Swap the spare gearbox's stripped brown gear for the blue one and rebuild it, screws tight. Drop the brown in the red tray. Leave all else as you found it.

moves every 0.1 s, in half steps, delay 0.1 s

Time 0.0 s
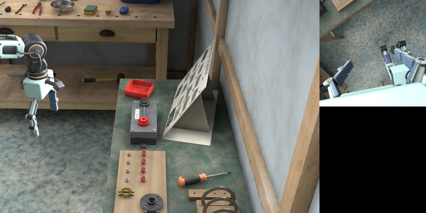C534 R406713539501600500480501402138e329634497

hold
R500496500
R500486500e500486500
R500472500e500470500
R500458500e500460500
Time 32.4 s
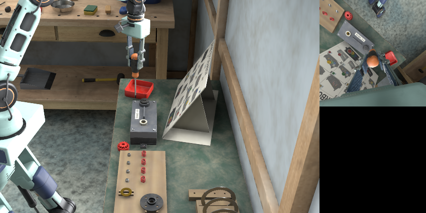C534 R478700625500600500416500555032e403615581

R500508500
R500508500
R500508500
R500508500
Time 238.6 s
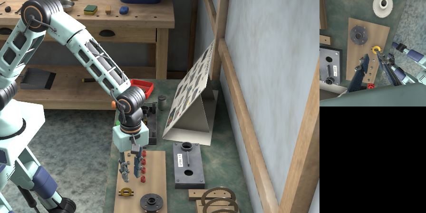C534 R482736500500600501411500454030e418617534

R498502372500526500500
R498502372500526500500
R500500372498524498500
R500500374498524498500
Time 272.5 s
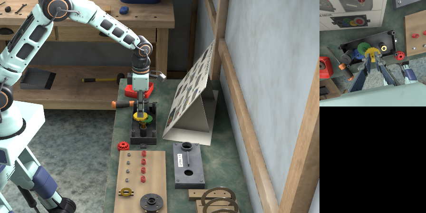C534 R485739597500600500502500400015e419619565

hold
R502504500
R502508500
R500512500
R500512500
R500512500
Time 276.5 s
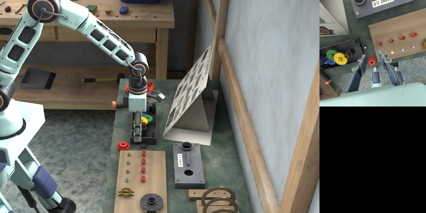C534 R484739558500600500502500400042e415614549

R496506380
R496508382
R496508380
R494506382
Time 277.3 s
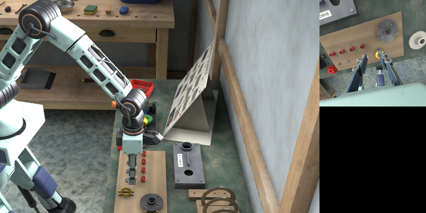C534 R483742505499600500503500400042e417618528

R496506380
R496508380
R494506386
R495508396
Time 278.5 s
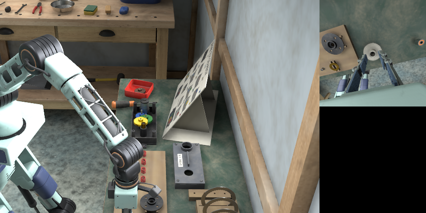C534 R482748459499600500502500400042e422633504

hold
R500514500
R500528500
R502532500
R502524500
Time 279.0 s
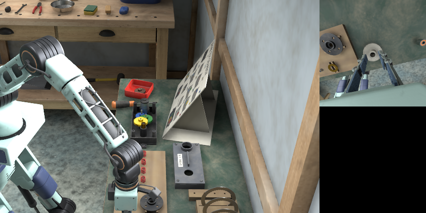C534 R482751459499600500502500400042e422634504

R500514500
hold
hold
R500500500500500498460
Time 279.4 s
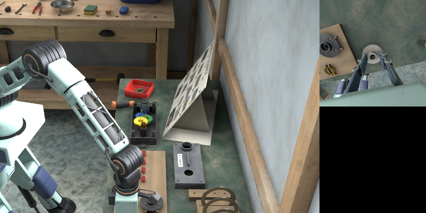C534 R482754459499600500502500400042e424635503

R500500500500500500460
R500500500500500500460
hold
hold
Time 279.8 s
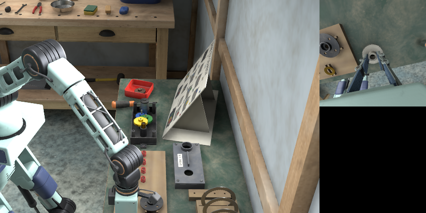C534 R482754459500600500502500400029e423635503

hold
hold
hold
R500486500
R500468500
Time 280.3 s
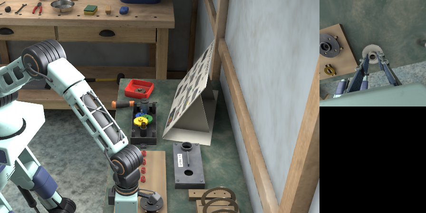C534 R482754459500600500502500400029e423635503

R500444502
R500432510
R503442530
R505462554
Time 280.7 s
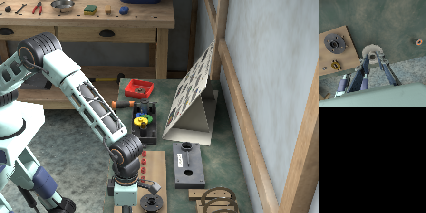C534 R482744460500600500502500400029e420630506

R506480584
R507486608
R508490618
R506490620
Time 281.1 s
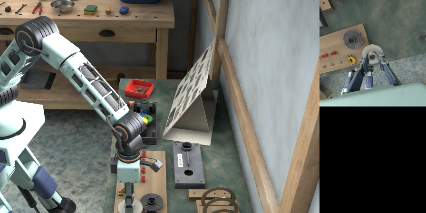C534 R483738477500600500502500400029e417622516

R506490620
R508490620
R508490620
R508490622
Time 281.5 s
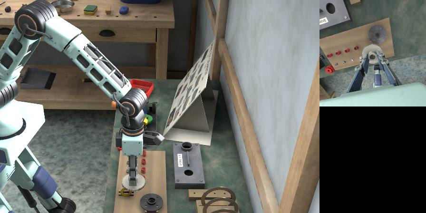C534 R484736503500600500502500400029e415616528

R508490620
R510490622
R510490618
R508490620
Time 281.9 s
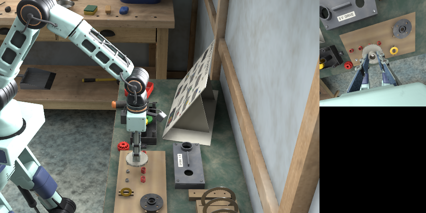C534 R485733530500600500502500400029e413613538

R508490620
R508490620500498500500
R508490620
R510490618
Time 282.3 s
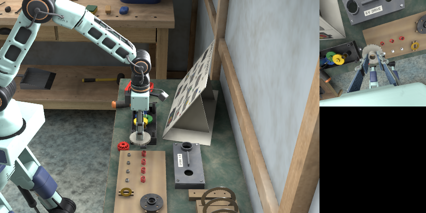C534 R486731556500600500502500400029e413613548

R507492610
R507496594
R505510566
R504524540
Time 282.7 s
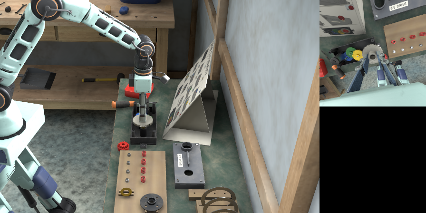C534 R488730580500600500502500400029e415615557

R503528518
R500524506
R500514500
hold
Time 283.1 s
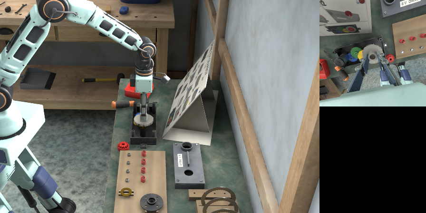C534 R488735586500600500502500400029e419618559

hold
hold
hold
R498502500500500498500
R494504498500500492500
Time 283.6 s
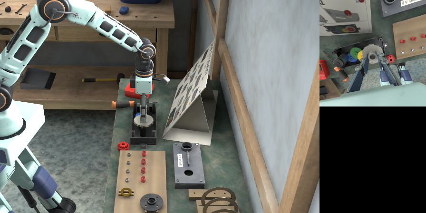C534 R488736586500600500502500400029e419618559

R492506498499500486500
R494506498499500488500
R496508500
R500506500
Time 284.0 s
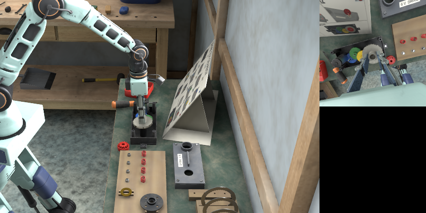C534 R487737585508600500502500400029e415615559

R502504500
R504504500
R506504500
R506504500500500502500
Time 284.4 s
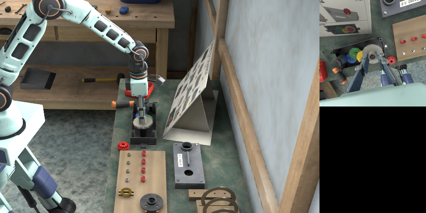C534 R487737585508600500502500400029e416615560

R506504500500500506500
R504506500500500510500
R504508500500500510500
R502510500500500508500
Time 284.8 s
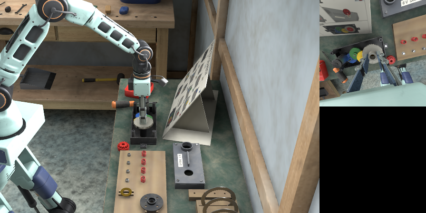C534 R488737585502600501503501400029e418617559

R502514500
R500500500
hold
hold
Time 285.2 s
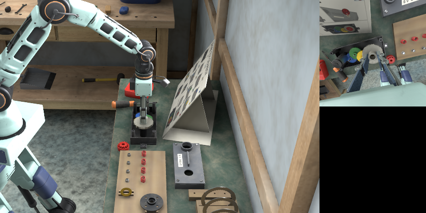C534 R488737585500600501503501400029e420618559

hold
R500500500500500498500
hold
hold
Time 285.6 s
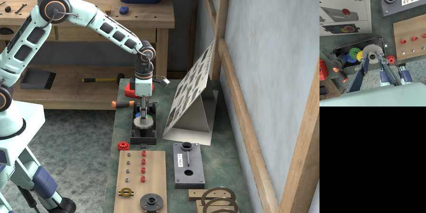C534 R488737586501600501503501400029e419618559

hold
hold
R496498500498500492500
R492496500497502486500
R492498500499500488500
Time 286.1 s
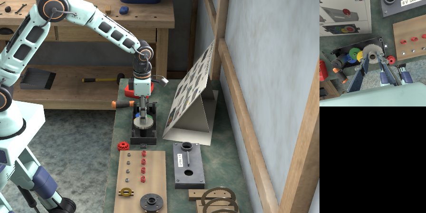C534 R487737586504600500503500400029e418617559

R496504500
R502506500
R504504500
R504504500
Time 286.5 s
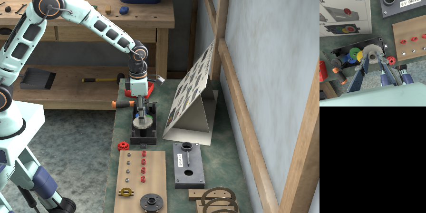C534 R487738586508600500503500400029e415615560

R506504500
R506506500500502502500
R504506500498502506500
R504504500499500510500
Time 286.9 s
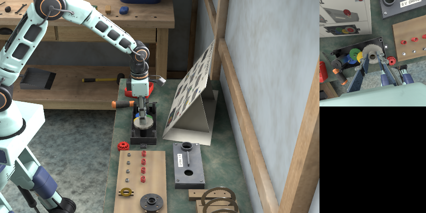C534 R488738586507600500502500400029e416616560

R502502500500500510500
R502504500500500508500
R500508500
R500510500
